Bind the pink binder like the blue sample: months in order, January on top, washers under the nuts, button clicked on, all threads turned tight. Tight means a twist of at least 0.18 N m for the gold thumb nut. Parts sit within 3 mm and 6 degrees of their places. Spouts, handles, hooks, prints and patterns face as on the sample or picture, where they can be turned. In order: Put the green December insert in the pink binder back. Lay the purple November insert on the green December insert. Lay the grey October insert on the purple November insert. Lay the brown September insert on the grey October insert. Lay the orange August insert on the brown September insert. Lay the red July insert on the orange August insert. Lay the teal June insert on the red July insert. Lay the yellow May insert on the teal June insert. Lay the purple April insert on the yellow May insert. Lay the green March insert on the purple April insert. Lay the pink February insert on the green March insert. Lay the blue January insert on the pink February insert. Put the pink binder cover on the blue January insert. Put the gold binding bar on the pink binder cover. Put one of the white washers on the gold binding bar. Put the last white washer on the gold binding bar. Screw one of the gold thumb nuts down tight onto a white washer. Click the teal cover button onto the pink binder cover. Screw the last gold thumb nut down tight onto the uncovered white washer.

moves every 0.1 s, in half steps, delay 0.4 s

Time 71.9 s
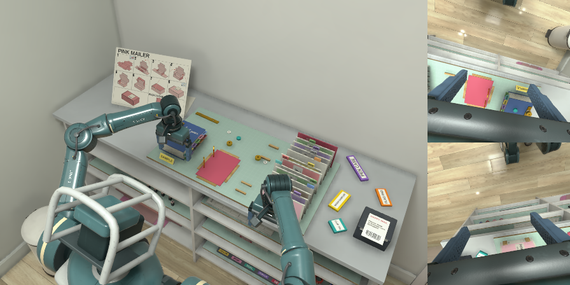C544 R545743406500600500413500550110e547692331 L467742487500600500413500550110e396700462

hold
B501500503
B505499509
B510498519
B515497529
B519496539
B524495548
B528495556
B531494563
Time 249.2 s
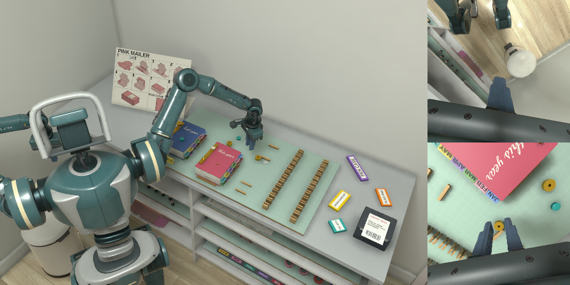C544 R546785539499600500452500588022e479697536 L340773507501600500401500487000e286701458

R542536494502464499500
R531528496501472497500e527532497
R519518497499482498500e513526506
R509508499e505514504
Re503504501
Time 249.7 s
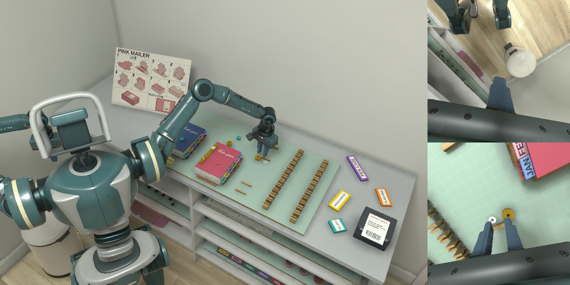C544 R559794537499600500425499566022e492706534 L340773507500600500401500487000e286701458

hold
hold
R499510498502500499500
R499520496
R499530496
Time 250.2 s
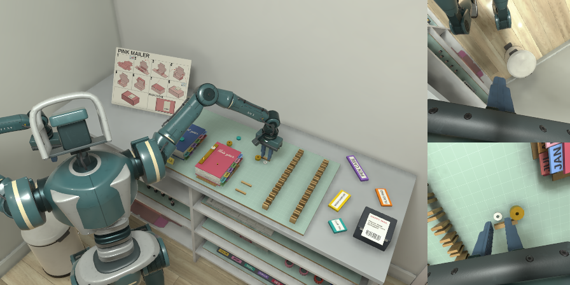C544 R562797537500600499420500560022e494710535 L340773507500600500401500487000e286701458

R501534497
R500528500
R500518500
R500508500
hold
hold
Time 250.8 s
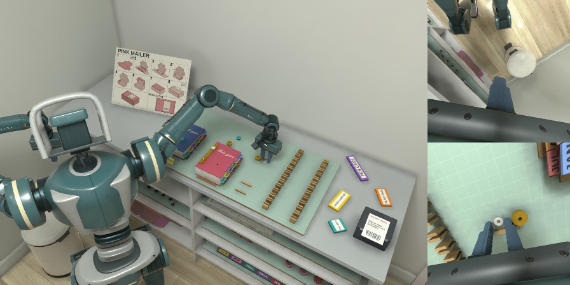C544 R562803536500600500420500560022e496713535 L340773507500600500401500487000e286701458

R500500500500500500478
hold
hold
hold
hold
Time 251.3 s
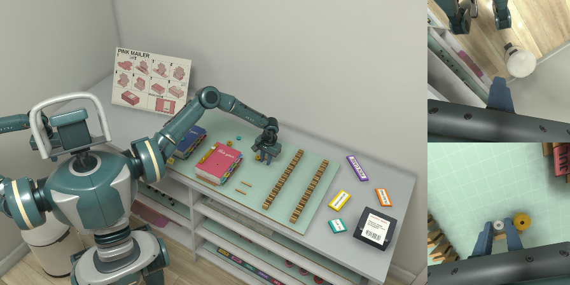C544 R562805536500600500420500560021e496713535 L340773507500600500401500487000e286701458

hold
R500480500
R500460500
R497452499500498500500
R492460498500496500500
R474468498500488500500e476464499
R456472495500480500500e464454500
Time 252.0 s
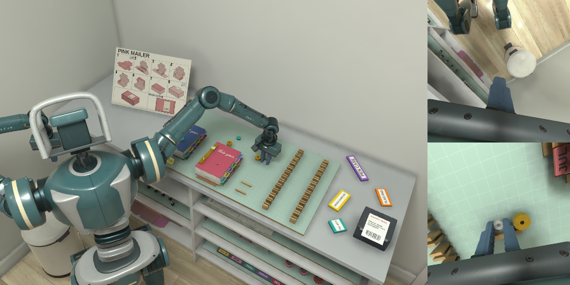C544 R562802536500600500420500560016e495712535 L341773507500600500401500487000e286701458

R436468494500470500500e450444500
R422464491498464501500e433446508
R415462491498460501500e424450512
R414466490498460501500
R411470489500460500500
